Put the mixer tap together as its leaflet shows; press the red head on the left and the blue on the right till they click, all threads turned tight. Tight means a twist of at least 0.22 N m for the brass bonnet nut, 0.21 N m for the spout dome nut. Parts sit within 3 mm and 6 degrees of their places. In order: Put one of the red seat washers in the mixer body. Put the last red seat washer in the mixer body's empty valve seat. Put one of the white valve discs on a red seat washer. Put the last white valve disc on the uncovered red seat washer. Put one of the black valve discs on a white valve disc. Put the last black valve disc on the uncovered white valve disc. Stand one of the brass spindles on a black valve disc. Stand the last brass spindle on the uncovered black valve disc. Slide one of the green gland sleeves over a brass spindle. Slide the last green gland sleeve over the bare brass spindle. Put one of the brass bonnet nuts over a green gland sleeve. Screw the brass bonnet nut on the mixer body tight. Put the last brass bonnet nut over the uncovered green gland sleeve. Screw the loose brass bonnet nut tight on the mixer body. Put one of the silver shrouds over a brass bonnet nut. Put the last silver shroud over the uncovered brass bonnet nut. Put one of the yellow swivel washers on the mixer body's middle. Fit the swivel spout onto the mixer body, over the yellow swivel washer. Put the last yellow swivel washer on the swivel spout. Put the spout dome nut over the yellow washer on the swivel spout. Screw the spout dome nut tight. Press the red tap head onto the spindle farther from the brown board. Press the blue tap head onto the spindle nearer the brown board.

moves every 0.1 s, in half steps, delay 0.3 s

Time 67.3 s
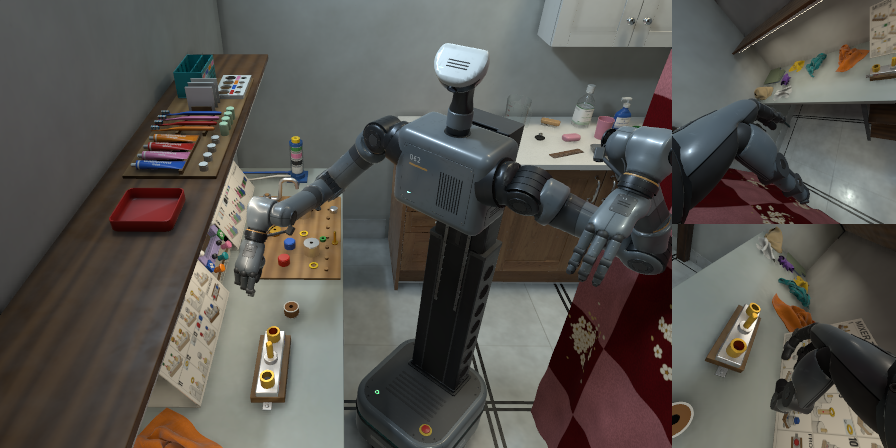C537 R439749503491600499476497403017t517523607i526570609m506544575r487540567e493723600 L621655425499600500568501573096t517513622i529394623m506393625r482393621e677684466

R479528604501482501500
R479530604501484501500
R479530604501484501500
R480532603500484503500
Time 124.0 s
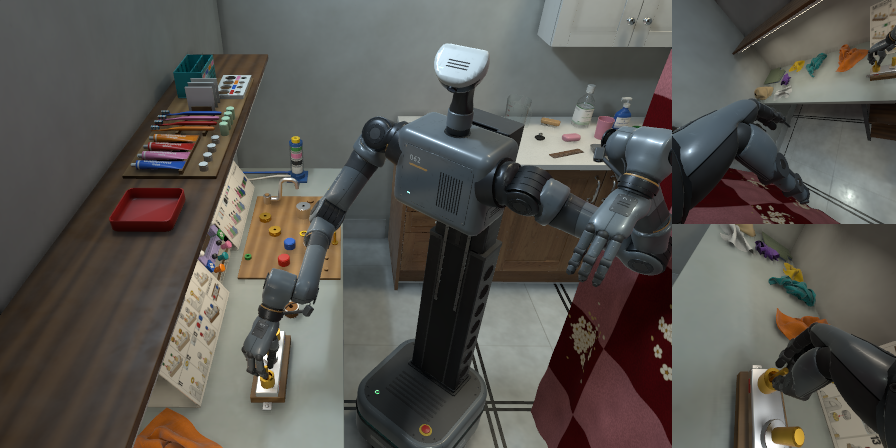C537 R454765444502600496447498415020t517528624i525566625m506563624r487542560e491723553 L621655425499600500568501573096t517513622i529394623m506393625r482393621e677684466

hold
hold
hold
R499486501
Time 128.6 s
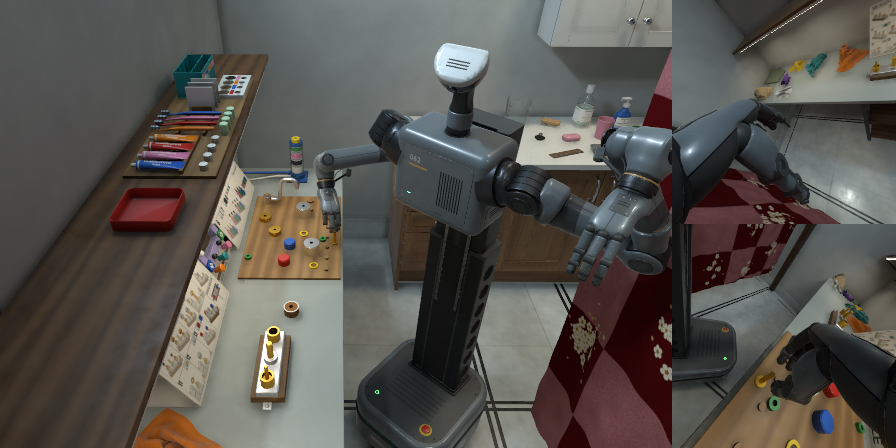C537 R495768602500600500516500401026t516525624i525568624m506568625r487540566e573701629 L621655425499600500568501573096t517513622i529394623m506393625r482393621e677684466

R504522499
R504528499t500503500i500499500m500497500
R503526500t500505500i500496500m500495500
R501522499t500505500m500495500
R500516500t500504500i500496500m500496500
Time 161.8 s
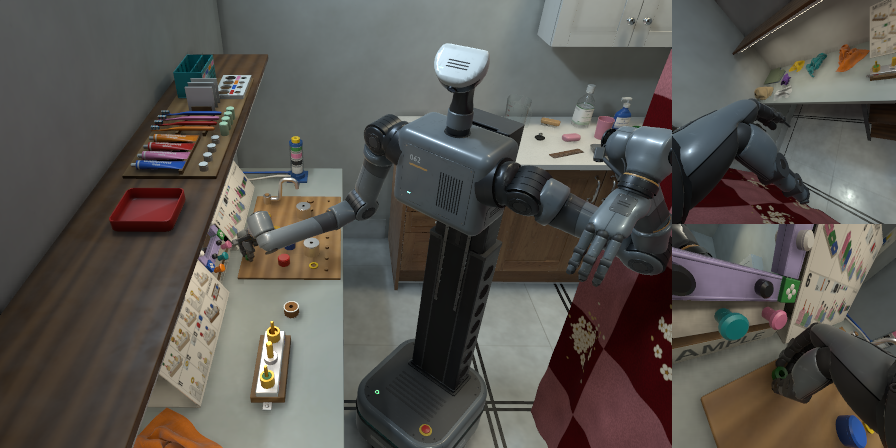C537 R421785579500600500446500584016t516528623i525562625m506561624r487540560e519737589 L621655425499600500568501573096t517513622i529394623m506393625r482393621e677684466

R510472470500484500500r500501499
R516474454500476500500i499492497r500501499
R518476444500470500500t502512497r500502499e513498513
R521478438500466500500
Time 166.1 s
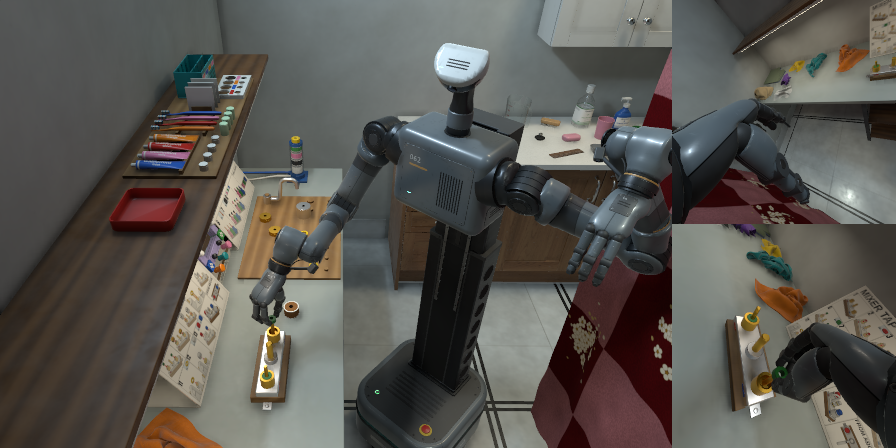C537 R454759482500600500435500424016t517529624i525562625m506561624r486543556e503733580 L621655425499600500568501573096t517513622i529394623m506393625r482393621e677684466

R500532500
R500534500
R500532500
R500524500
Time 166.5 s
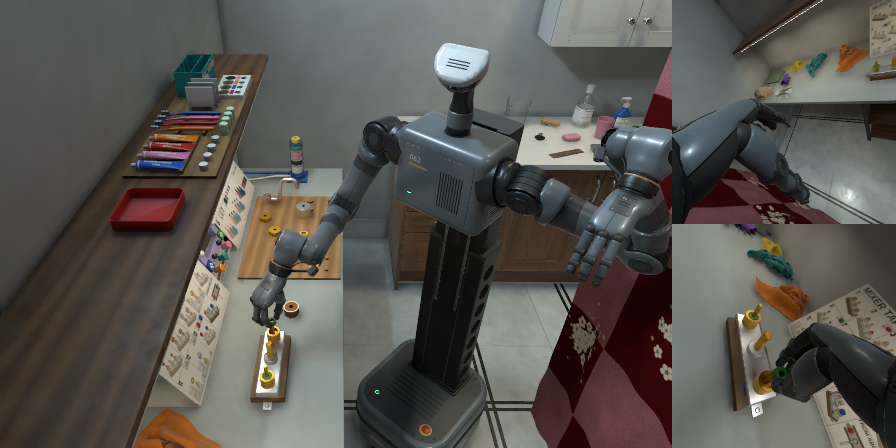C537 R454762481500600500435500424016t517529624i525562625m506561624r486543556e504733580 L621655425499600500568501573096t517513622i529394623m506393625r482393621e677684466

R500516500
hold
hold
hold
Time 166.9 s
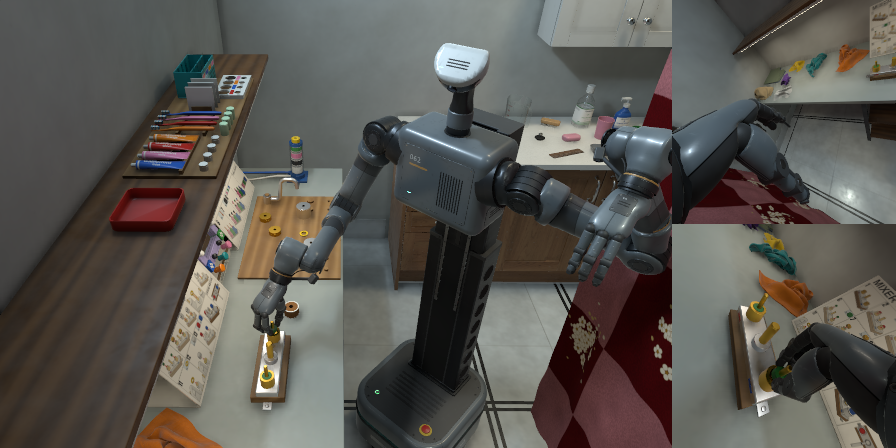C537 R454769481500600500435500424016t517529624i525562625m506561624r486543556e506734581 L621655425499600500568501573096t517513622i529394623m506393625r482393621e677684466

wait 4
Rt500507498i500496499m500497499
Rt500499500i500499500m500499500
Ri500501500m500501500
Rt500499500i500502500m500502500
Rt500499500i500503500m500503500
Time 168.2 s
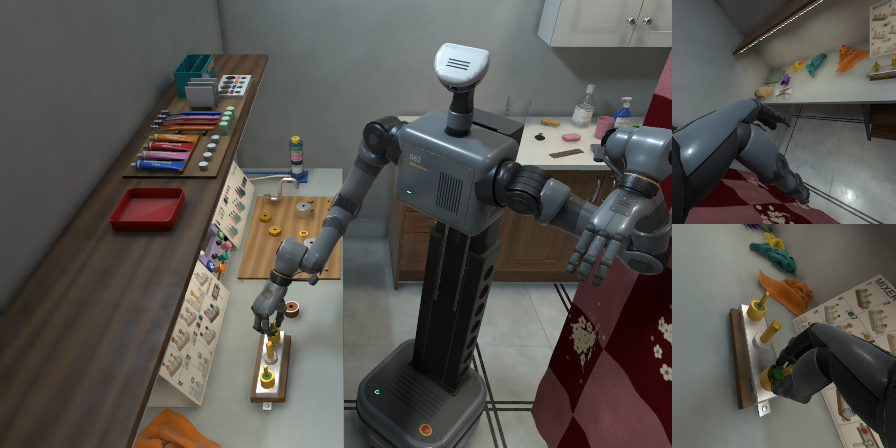C537 R454769482500600500435500424021t516526624i525563625m506563624r486543556e506734581 L621655425499600500568501573096t517513622i529394623m506393625r482393621e677684466

R500500500i500501500m500503500r500499506
Rt500501499r500500504
Ri500499500m500499500
Rr500500502
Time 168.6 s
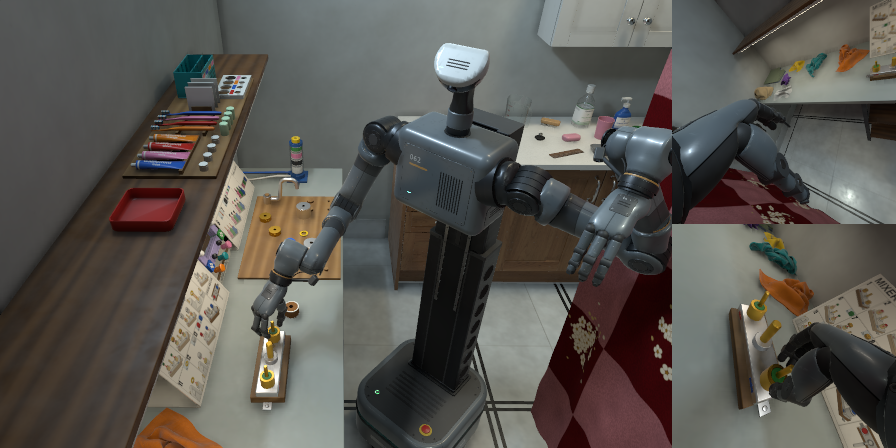C537 R454769482500600500435500424035t517521624i526573625m506572624r487540563e506734581 L621655425499600500568501573096t517513622i529394623m506393625r482393621e677684466

Rr500500501
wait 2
R500484500t500493500i501506500m500507500
R500466500t500488500i501511500m500512500
R500442506
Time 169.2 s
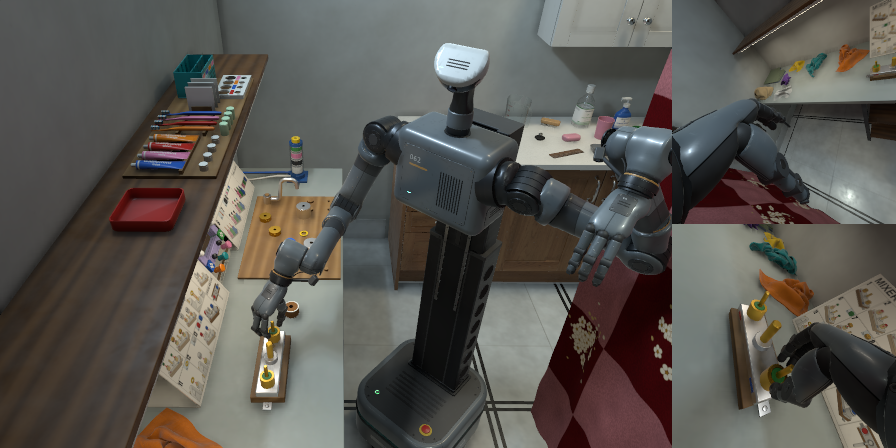C537 R454769482500600500435500424034t517522623i526572625m506572624r487540567e506734581 L621655425499600500568501573096t517513622i529394623m506393625r482393621e677684466

R498426516
R492432547
R486448578
R486468597500498500500
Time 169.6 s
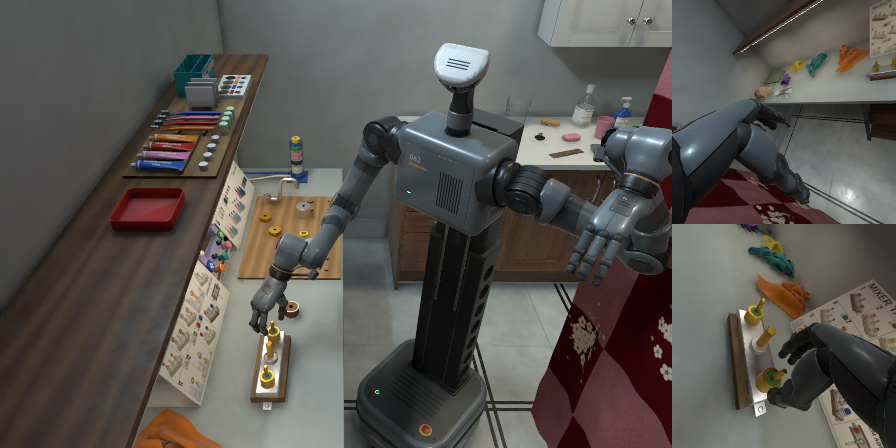C537 R454762482500600500435500424053t517512623i527582625m506582624r487540567e505733581 L621655425499600500568501573096t517513622i529394623m506393625r482393621e677684466

R484482604
R484494604501498499500
R484500604503498500500
R484506604
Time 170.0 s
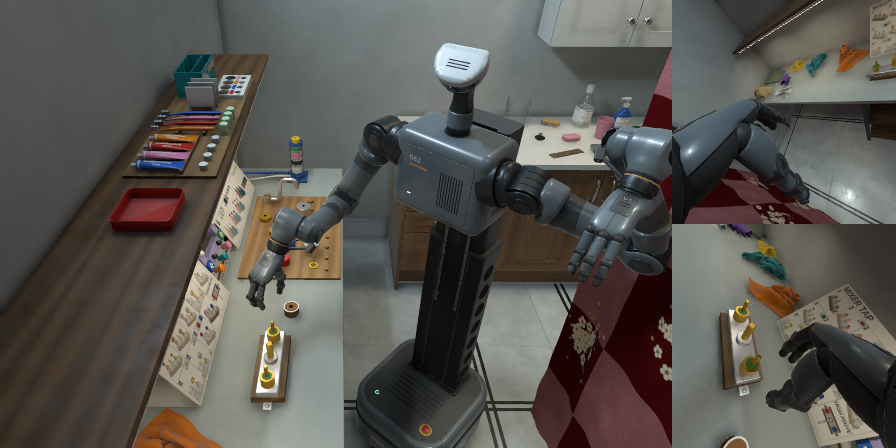C537 R451750499500600499435499424057t517510623i527583625m506584624r487540567e506731596 L621655425499600500568501573096t517513622i529394623m506393625r482393621e677684466

R484508604500498500500
R484510604
R484512604501498499500
R484514604
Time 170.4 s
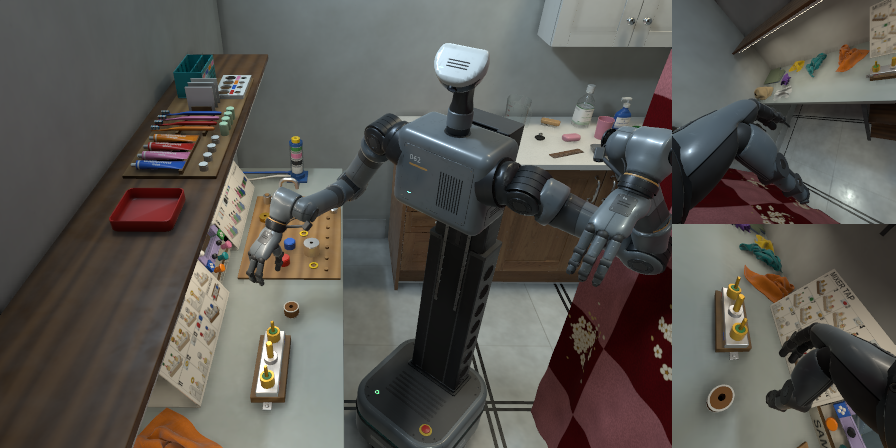C537 R448750519500600500436500423057t517510623i527583625m506584624r487540567e512728608 L621655425499600500568501573096t517513622i529394623m506393625r482393621e677684466

R483516603500498500500
R484518602
R486520603
R484520604503498500500
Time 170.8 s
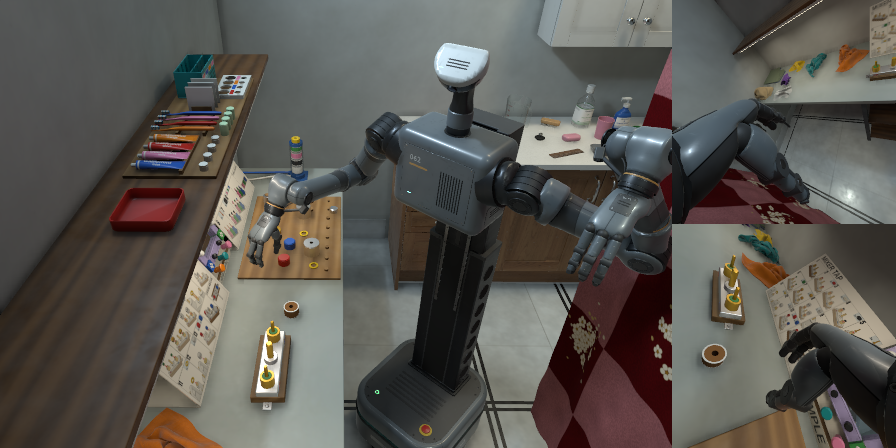C537 R444753542501600500437500422057t517510623i527583625m506584624r487540567e521722622 L621655426499600500568501573096t517513622i529394623m506393625r482393621e677684466

R484520604
R484522602500498500500
R484524602
R484522602
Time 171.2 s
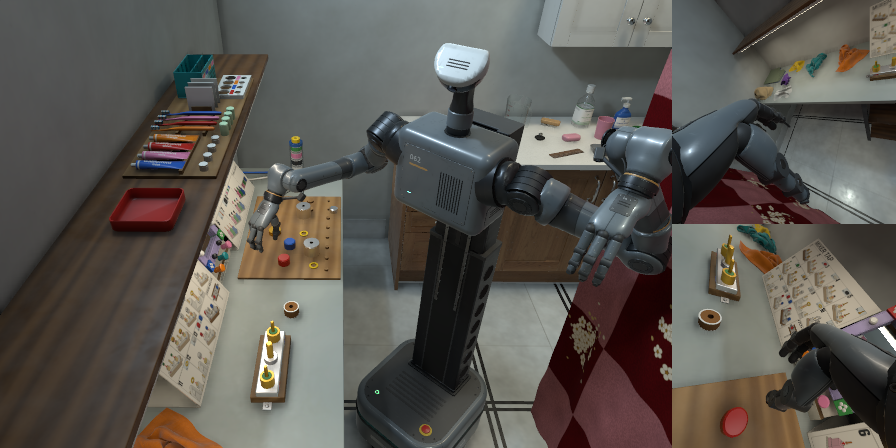C537 R440757567500600500439500421057t517510623i527583625m506584624r487540567e531714632 L621655425499600500568501573096t517513622i529394623m506393625r482393621e677684466

R484522602500498500500
R484524602
R484526602
R486526603503498500500
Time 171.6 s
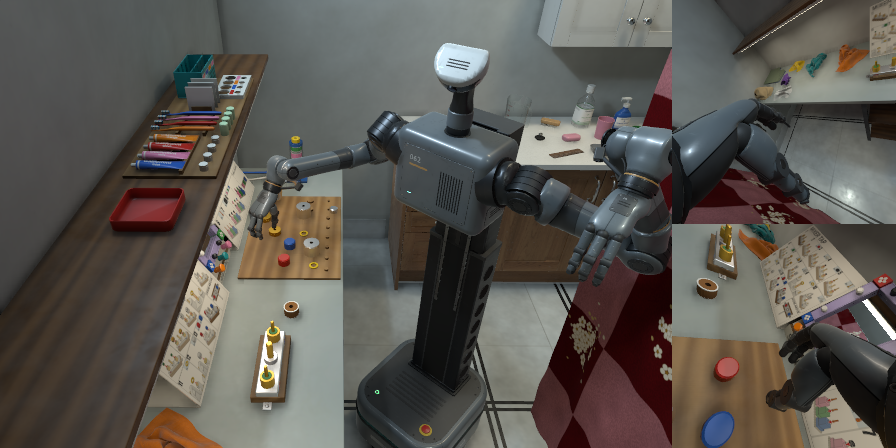C537 R437762589500600500439500421057t517510623i527583625m506584624r487540567e534709636 L621655425499600500568501573096t517513622i529394623m506393625r482393621e677684466

R484526602
R486528600
R486528597500498500500
R486526586
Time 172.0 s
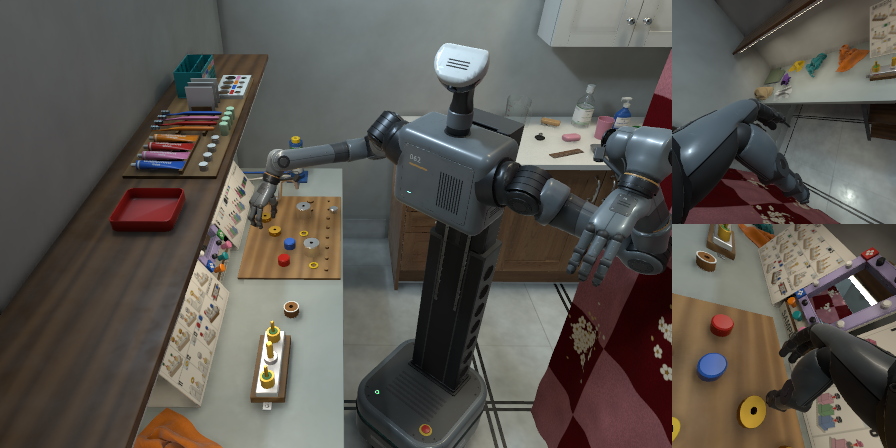C537 R434767609500600500440500420057t517510623i527583625m506584624r487540567e533707637 L621655425499600500568501573096t517513622i529394623m506393625r482393621e677684466

R488522571
R492518549
R497512531
R500506514
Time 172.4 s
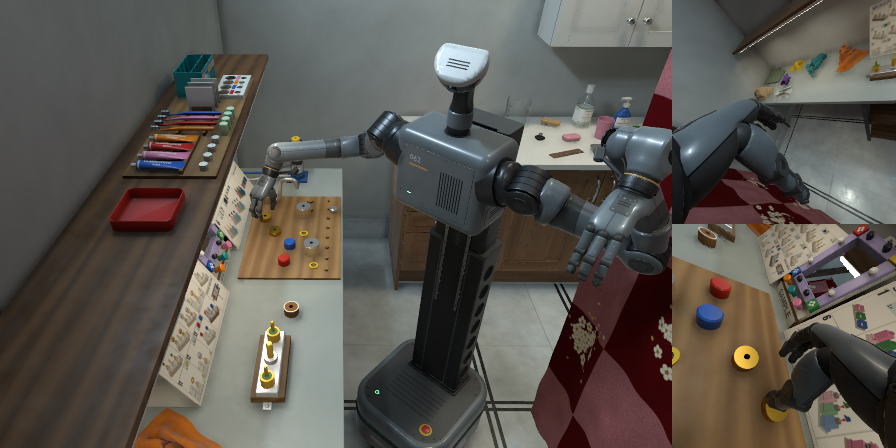C537 R430773631500600499441500419057t517510623i527583625m506584624r487540567e526707637 L621655426499600500568501573096t517513622i529394623m506393625r482393621e677684466

hold
R500500500
hold
hold
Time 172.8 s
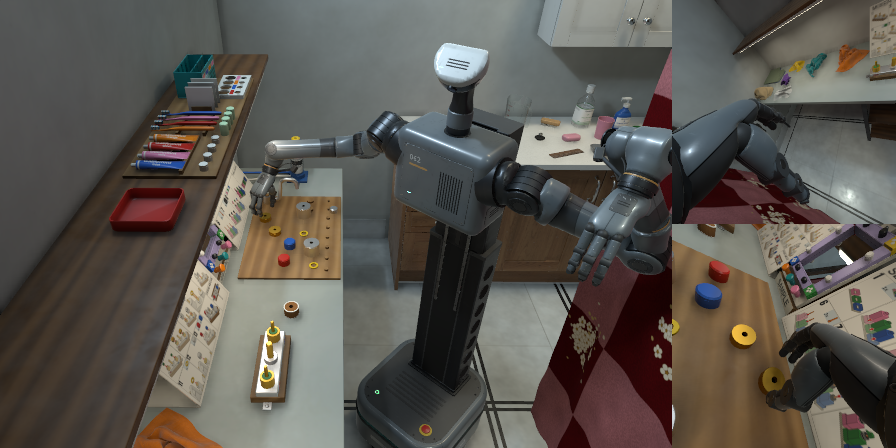C537 R430775637500600500441500419057t517510623i527583625m506584624r487540567e524707637 L621655425499600500568501573096t517513622i529394623m506393625r482393621e677684466

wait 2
R499506501
R497514503
R496522504
R497528503500498500500t500504500i500497500m500497500
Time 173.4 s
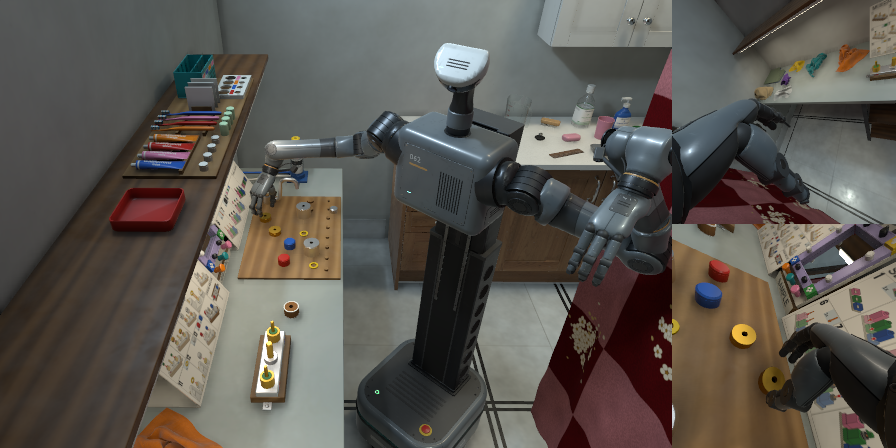C537 R429776637500600500441500419057t517510623i527583625m506584624r487540567e524707636 L621655425499600500568501573096t517513622i529394623m506393625r482393621e677684466

R499528501t500506500i500495500m500495500
R500524500
R500518500t500502500i500499500m500499500
R500512500t500510500i500496500m500496500r500500498
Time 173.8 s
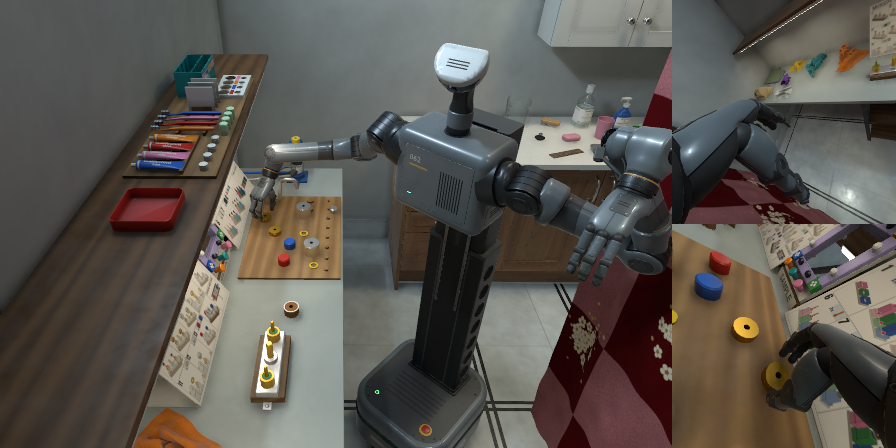C537 R429781638500600500442500419051t517513623i527581625m506581624r487540567e521708635 L621655425499600500568501573096t517513622i529394623m506393625r482393621e677684466

Rt500503500i500498500m500498500r500501500
Rt500512499i499493499m500493499r500500498
R500500500t500497500i500501500m500498500r500500501
Rt500498500i500500501m500501500
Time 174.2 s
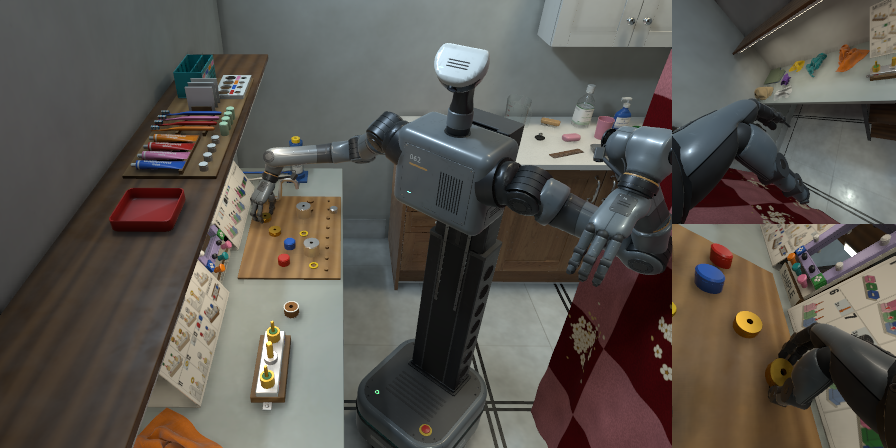C537 R429784638500600500442500419042t517519623i526577625m506578624r487540566e520709634 L621655425499600500568501573096t517513622i529394623m506393625r482393621e677684466

Rt501508499i500495500m500497500r500500501
Rt501520496i499490498m500491498r500500497
Rt502526494i499487497m500488497
Rr500500497
Rt503525494i499486498m500488497r500500497
hold
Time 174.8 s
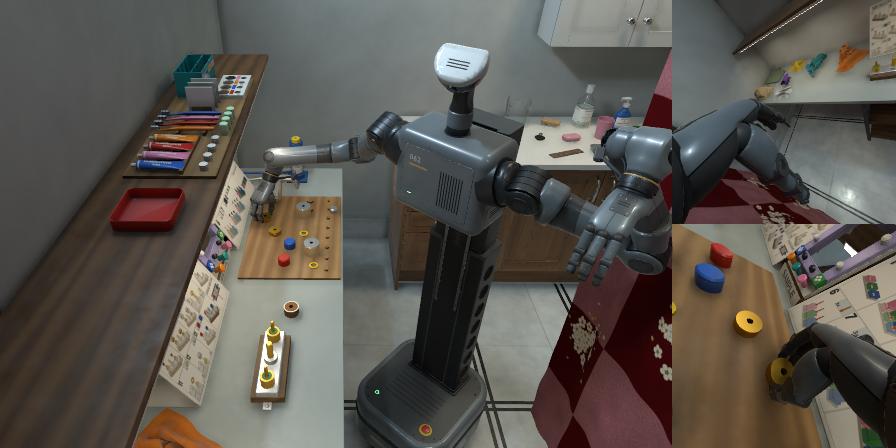C537 R429784638500600500442500419038t517521623i526576624m506575624r487540564e520709634 L621655425499600500568501573096t517513622i529394623m506393625r482393621e677684466

Ri499486497r500500497
R500498500r500500497
R500490500
R501478499
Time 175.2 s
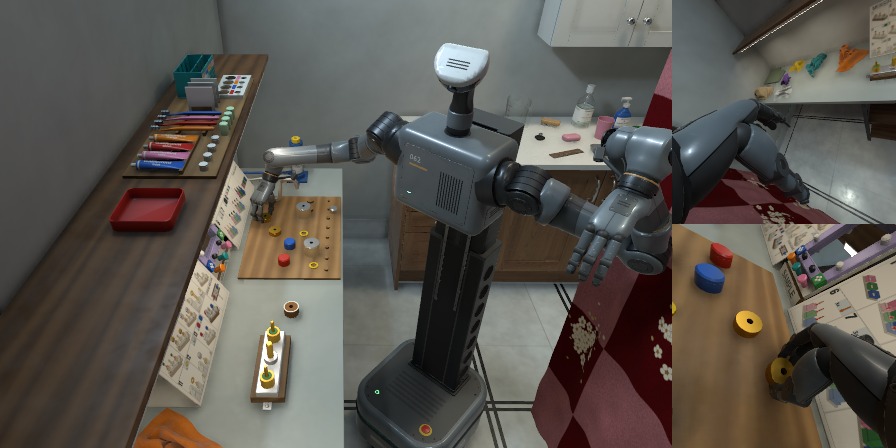C537 R429784638500600500442500419037t516521623i526575625m506575624r487540561e520709634 L621655425499600500568501573096t517513622i529394623m506393625r482393621e677684466

R503464486t503525493r500501498
R505456470
R506454446
R510456424r500502499
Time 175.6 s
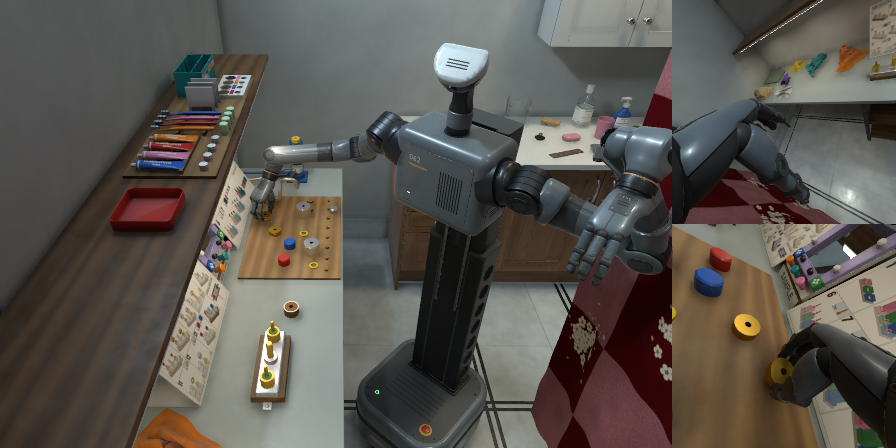C537 R429781637500600500442500419037t516521623i526575625m506574624r487540558e521709634 L620655426499600500568501573096t517513622i529394623m506393625r482393621e677684466

R511460408
R513466401500498500500
R513470398
R513474398
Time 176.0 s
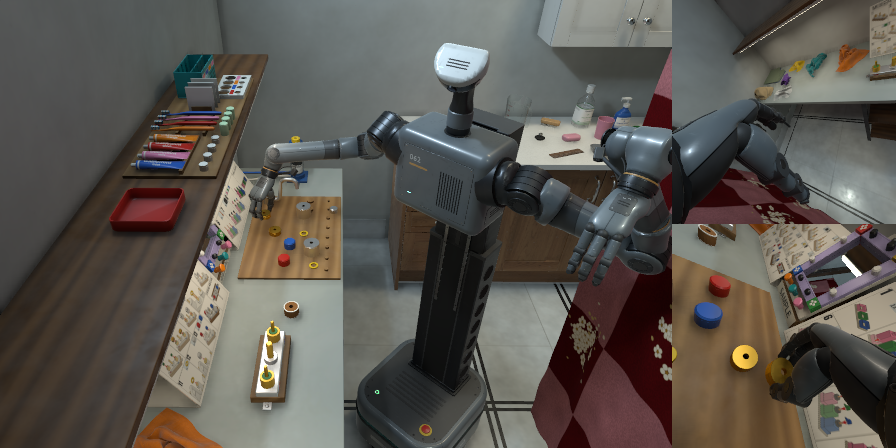C537 R431771622500600500442500419037t516521623i526575625m506575624r486543556e529707637 L621655425499600500568501573096t517513622i529394623m506393625r482393621e677684466

R513476396
R513478396497498500500
R513478396
R513480396500498500500
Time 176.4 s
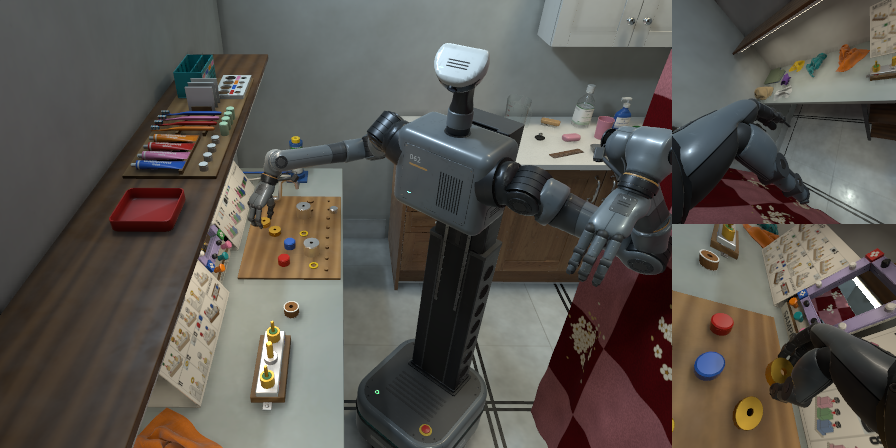C537 R434765599500600501443501418037t516521623i526575625m506575624r486543556e532708637 L621655425499600500568501573096t517513622i529394623m506393625r482393621e677684466

R513482396500498500500
R513482396
R513484396
R513484396499498501500
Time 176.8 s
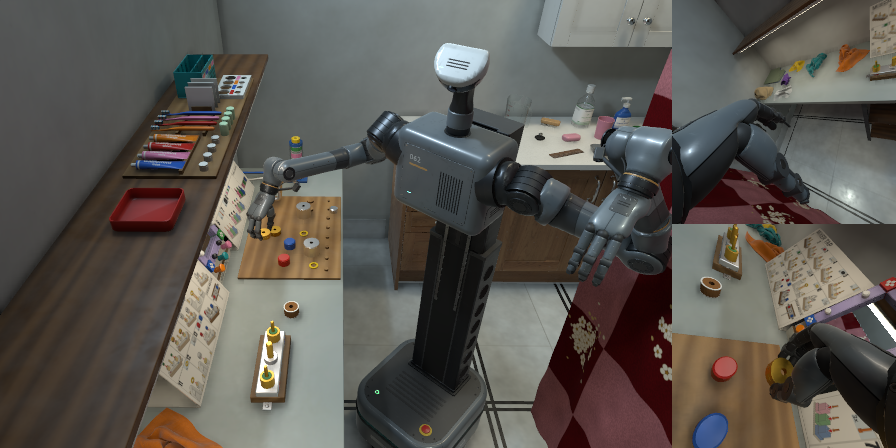C537 R437761577500600500444500417037t516521623i526575625m506575624r486543556e529711634 L621655425499600500568501573096t517513622i529394623m506393625r482393621e677684466

R513484396
R513486396499498499500
R511488394
R513486393500498500500
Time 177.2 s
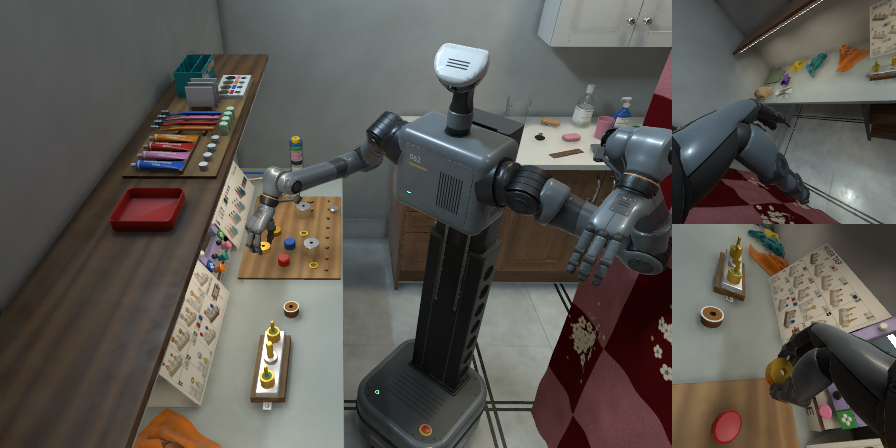C537 R440758554500600500445500417037t516521623i526575625m506575624r486543556e523716628 L621655425499600500568501573096t517513622i529394623m506393625r482393621e677684466

R514488394
R514488394
R514490394499498501500
R513490396
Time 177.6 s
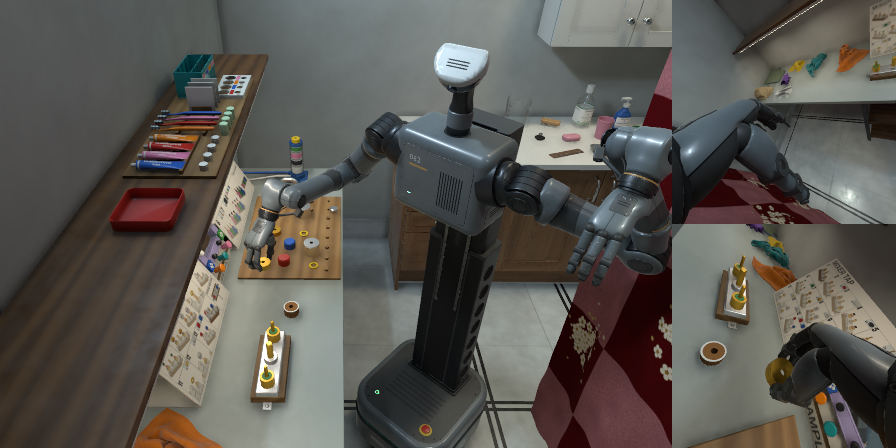C537 R443755531500600501445501416037t516521623i526575625m506575624r486543556e512722618 L620655425499600500568501573096t517513622i529394623m506393625r482393621e677684466

R513490396
R514492394499498499500
R514494394
R514494394
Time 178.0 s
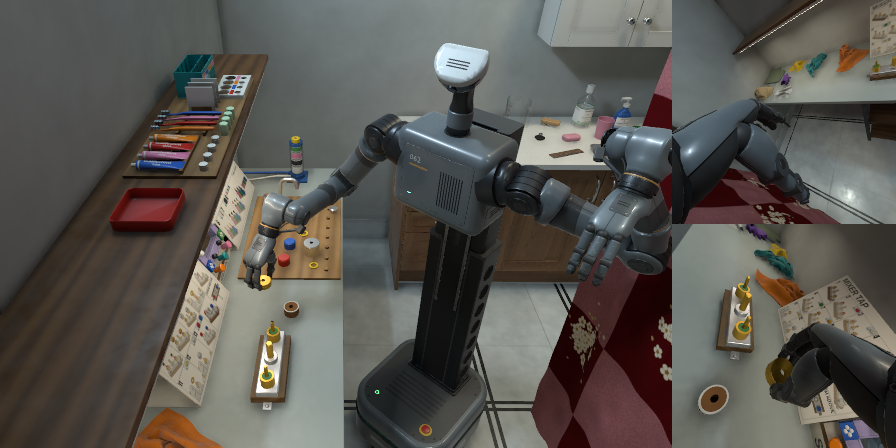C537 R445753511500600500446500416037t516521623i526575625m506575624r486543556e505726607 L621655425499600500568501573096t517513622i529394623m506393625r482393621e677684466

R514494394499498501500
R514496394
R514496394
R514498394499498501500
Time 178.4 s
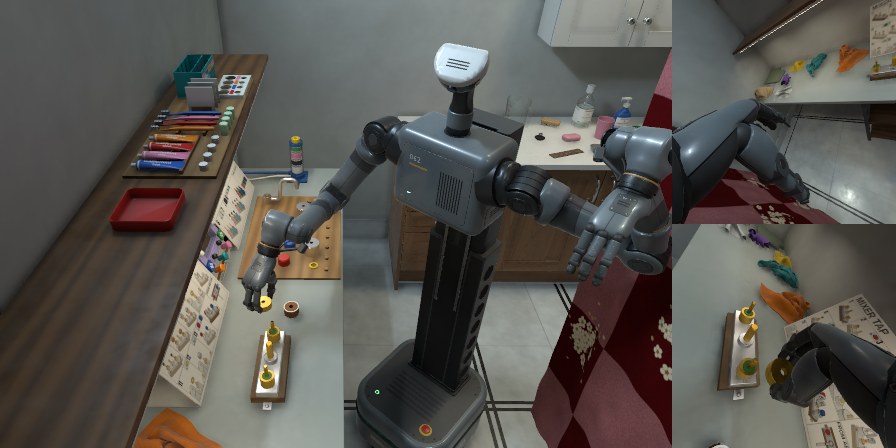C537 R449752485500600500447501415037t516521623i526575625m506575624r486543556e496728584 L621655425499600500568501573096t517513622i529394623m506393625r482393621e677684466

R514504394
R513508398
R511512411499498499500t504525493m500488496
R509514427
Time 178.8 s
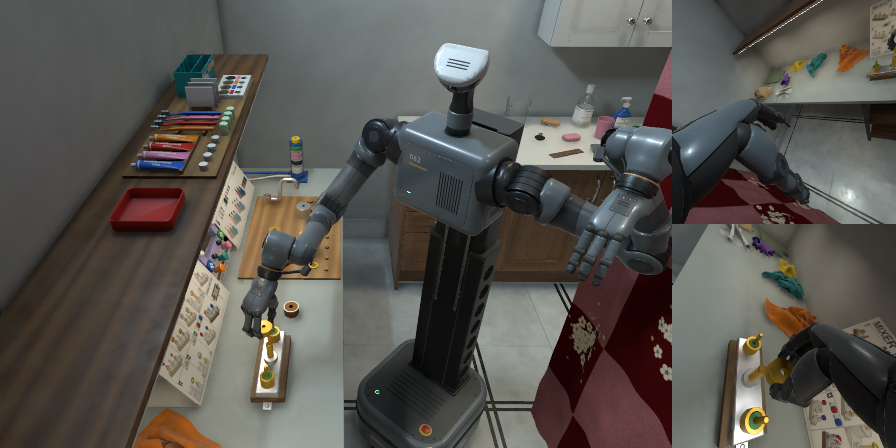C537 R452753462500600500448500415037t516521623i526575625m506575624r486543556e492726565 L621655425499600500568501573096t517513622i529394623m506393625r482393621e677684466

R508518453
R503520475
R500514492
hold
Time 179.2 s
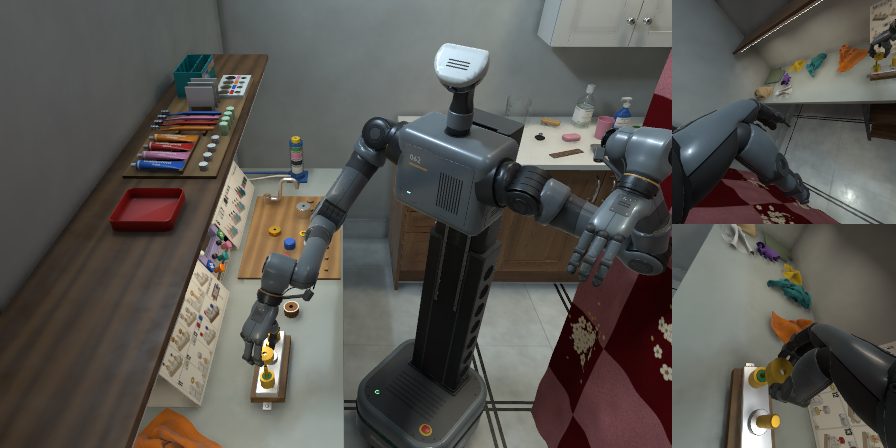C537 R454756446501600500449501414037t518521623i526575625m506574624r486543556e492723551 L621655425499600500568501573096t517513622i529394623m506393625r482393621e677684466

hold
hold
hold
hold
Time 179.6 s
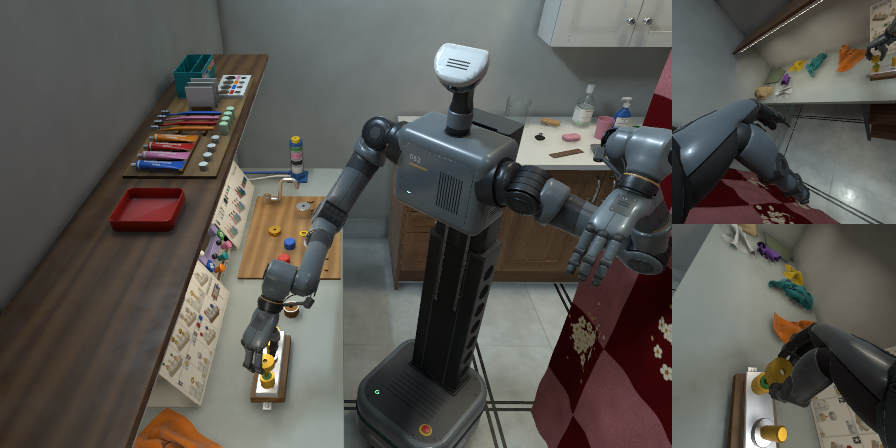C537 R454758444501600500449500414037t518521623i526575625m506574624r486543556e493723550 L621655425499600500568501573096t517513622i529394623m506393625r482393621e677684466

hold
R500502503
R499504504
R499508501
R500510500
R500518500
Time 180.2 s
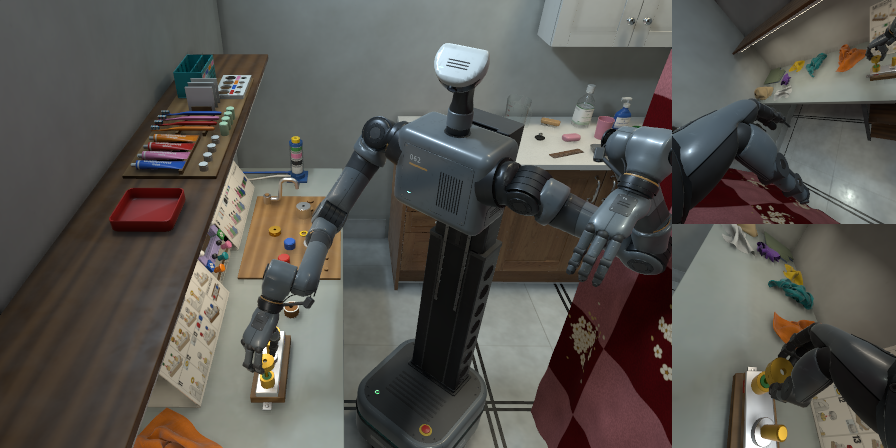C537 R454758445501600500449500414037t518521623i526575625m506574624r486543556e493723550 L621655425499600500568501573096t517513622i529394623m506393625r482393621e677684466

R501524501
R501530501
R500532500
R500530500
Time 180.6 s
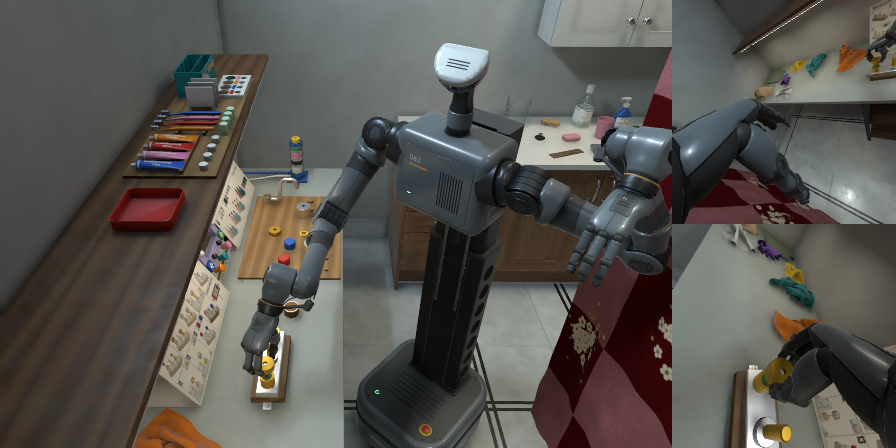C537 R454762445501600500449500414037t518521623i526575625m506574624r486543556e494724551 L621655425499600500568501573096t517513622i529394623m506393625r482393621e677684466

R500524500
R501516501
R501510501
Rt501525493i499486498
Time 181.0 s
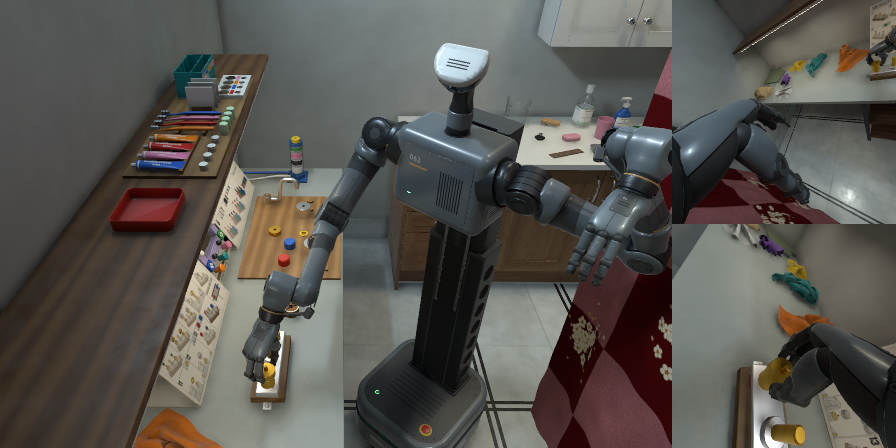C537 R454768445501600500449500414037t518521623i526575625m506574624r486543556e495724550 L621655425499600500568501573096t517513622i529394623m506393625r482393621e677684466

hold
hold
R500502500501538501500e516504487
R503502500501576499500t502522494i499487498m500489497e512498478
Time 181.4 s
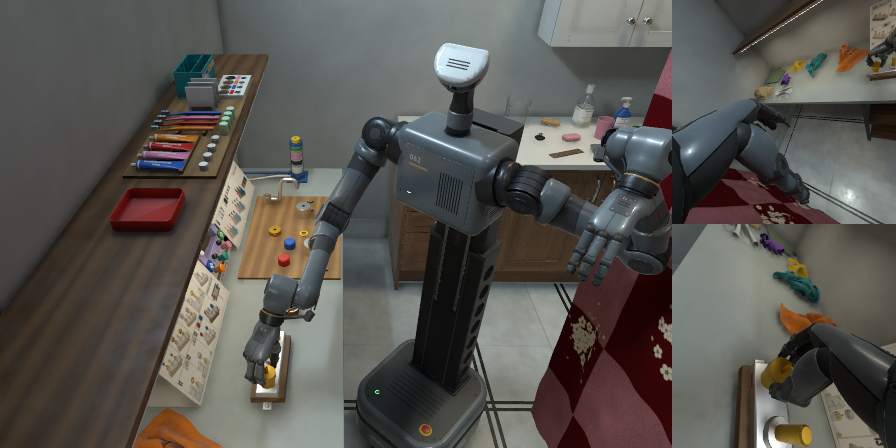C537 R454770445500600500449500414037t517522623i526576625m506574624r486543556e495724551 L621655425499600500568501573096t517513622i529394623m506393625r482393621e677684466

R503502500500590500500t502520495i499488498m500490497e493484467
R501504499500592500500t503519495i499488498e484470455
R501504499500592500500i499489498e492462438
R501502499501586499500t503518496m500490498
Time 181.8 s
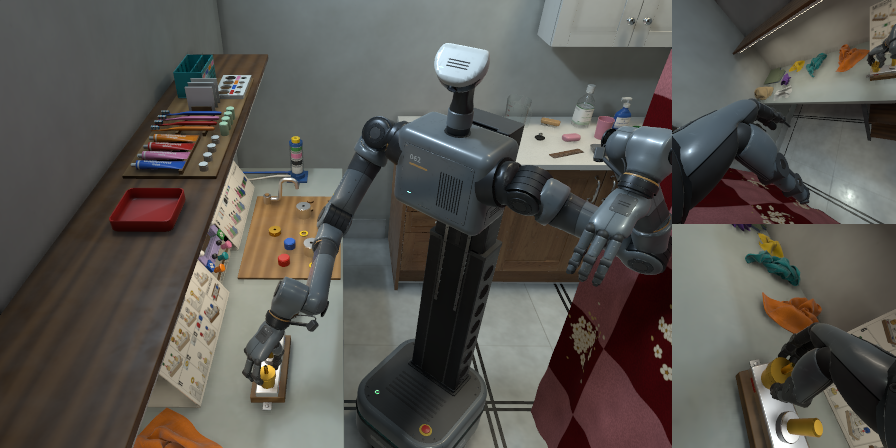C537 R454770445501600500417500444037t516522623i526576625m506575624r486543556e496723546 L621655425499600500568501573096t517513622i529394623m506393625r482393621e677684466

R503502500503554500500m500491498
R503502500501520501500i499490498
R501502501
hold
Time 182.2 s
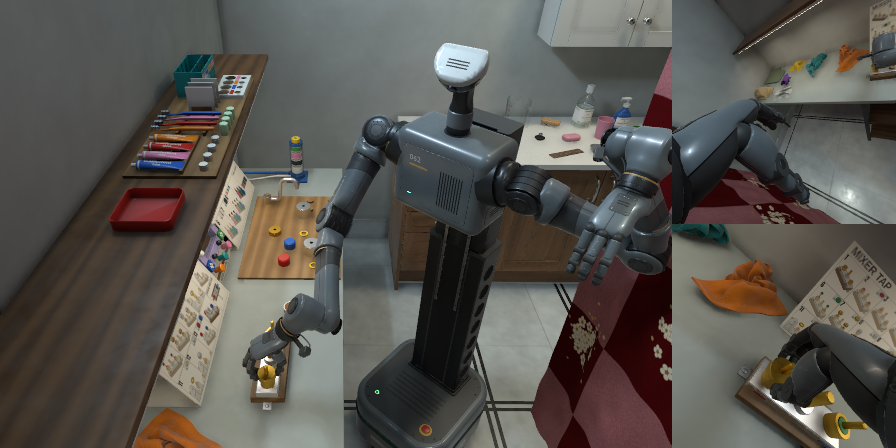C537 R454770444500600500400500497037t516521623i526576625m506575624r486543556e498717534 L621655425499600500568501573096t517513622i529394623m506393625r482393621e677684466

R501502501501500499500t502513497i499492499m500493498
R499502499501502499500t500504500i500497500m500498500
R499502499501504499500t499499500i500501500m500501500
R499502499500502500500t500499500
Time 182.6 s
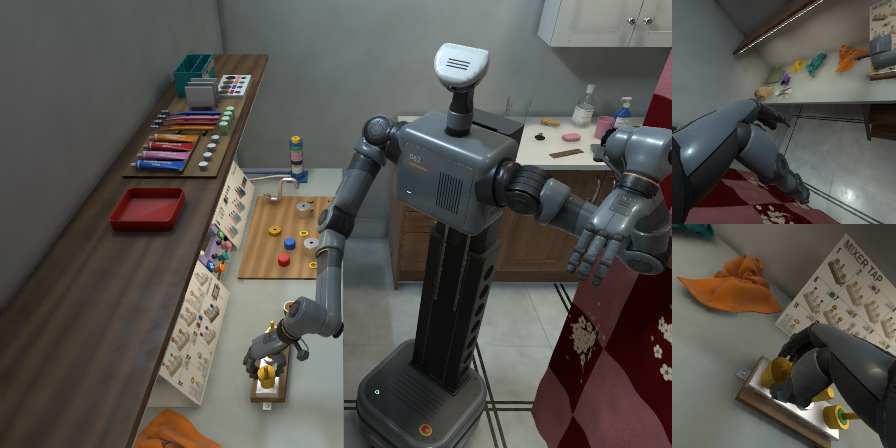C537 R454770444500600500400500499038t517521623i526576625m506575624r486543556e498717533 L621655426499600500568501573096t517513622i529394623m506393625r482393621e677684466

R499502499500490500500t500499500i500502500m500502500
R499502501500452500500t500498500i500502500m500502500e471516551
R499500501499412499500t500497500i500503500m500503500
R500500506499394499500i500501500m500503500
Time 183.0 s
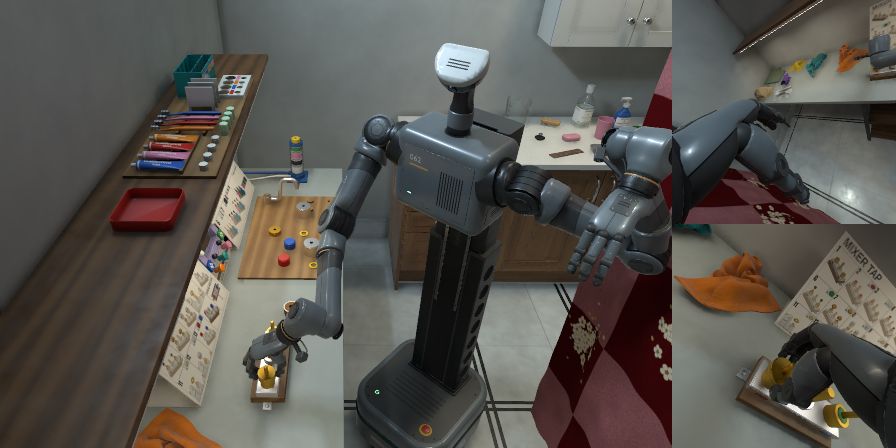C537 R454770444500600500400500500041t516519623i526578625m506577624r486543556e498716532 L621655425499600500568501573096t517513622i529394623m506393625r482393621e677684466

R500498506499390501500t500498500m500501500r500500501e442492578
R500498503499390501500t500498500m500499500r500499504
R500498500499392499500r500498506
R500498500499398499500t501499500r500498507
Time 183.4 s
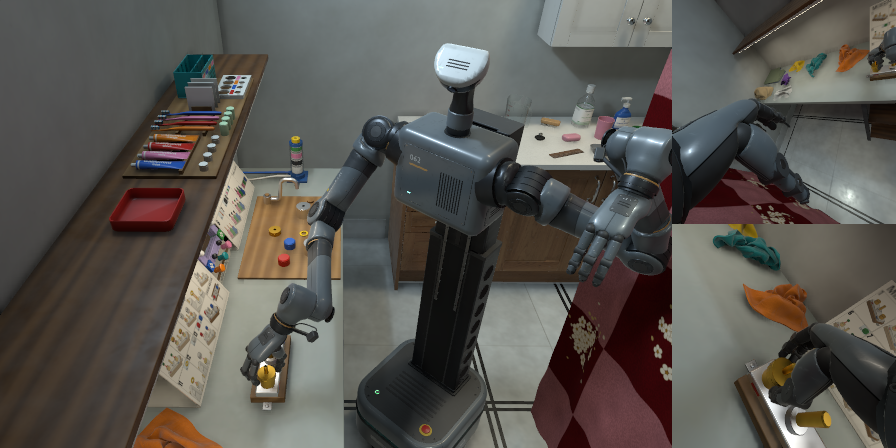C537 R454770445500600501426500433047t516516623i527580625m506580624r486543556e487718550 L621654426499600500568501573096t517513622i529394623m506393625r482393621e677684466

R499498501499406499500t501500500i500499500r500498507
R497498503499410499500t501505500i500495500m500495500
R497496500499412499500t500505500
R499494499499420499500i500500499m500501500
